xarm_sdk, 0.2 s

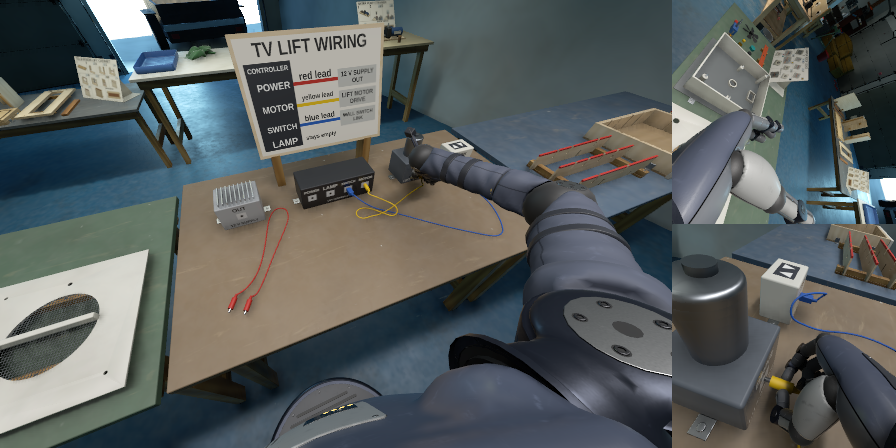R 638 -559 34, 44 -1 -90, -3 -100 0, 2, tips 17 34 106, 19 57 108, 6 44 68, -10 41 60, -21 40 54. L 452 470 479, 99 10 -11, 13 -91 40, 96, tips 15 12 123, 21 -106 124, 4 -106 125, -13 -107 122, -28 -104 102. Base. Head -22 49. Camera 122 -29 563, 61 -24 -76, -37 -93 0
right.set_servo_cartesian([638.2, -558.7, 34.4, 179.9, -26.3, -1.7])
right.set_gripper_position(18)
right.move_thumb(17.3, 33.8, 106.3)
right.move_index(18.8, 57.5, 108.1)
right.move_middle(6.1, 44.3, 67.6)
right.move_ring(-9.7, 41.5, 60.0)
right.move_little(-21.5, 40.0, 54.3)
left.set_servo_cartesian([451.5, 469.6, 479.3, 104.8, -65.6, 82.0])
left.set_gripper_position(850)
left.move_thumb(15.0, 12.0, 123.1)
left.move_index(21.1, -105.6, 124.2)
left.move_middle(4.0, -106.2, 125.3)
left.move_ring(-12.6, -106.9, 121.5)
left.move_little(-28.1, -104.4, 102.2)
base.move(0.0, 0.0, 0.0)
head.move(-21.8, 49.3)

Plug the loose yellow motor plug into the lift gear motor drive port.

right.set_servo_cartesian([642.1, -556.8, 35.0, 180.0, -26.4, -1.6])
right.set_gripper_position(0)
right.move_thumb(18.1, 36.0, 105.4)
right.move_index(19.4, 53.8, 106.2)
right.move_middle(6.1, 44.3, 67.7)
right.move_ring(-9.7, 41.6, 60.0)
right.move_little(-20.7, 39.7, 53.7)
left.set_servo_cartesian([451.7, 469.7, 479.2, 104.8, -65.6, 82.0])
